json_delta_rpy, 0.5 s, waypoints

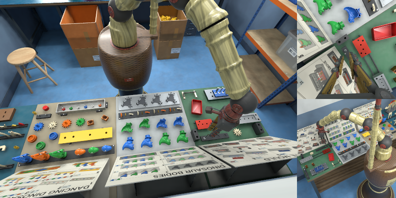R 647 401 102, -1 0 -100, -87 49 1, 20. Base. Camera 879 27 800, -56 9 -83, 14 99 2

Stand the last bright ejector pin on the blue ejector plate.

{"arm": {"position": {"x": 3.1, "y": -3.1, "z": -40.3}, "rotation": {"roll": -0.3, "pitch": -0.3, "yaw": -0.8}}, "base": {"forward": 0.2, "left": 0.2, "turn_left": 0.0}}
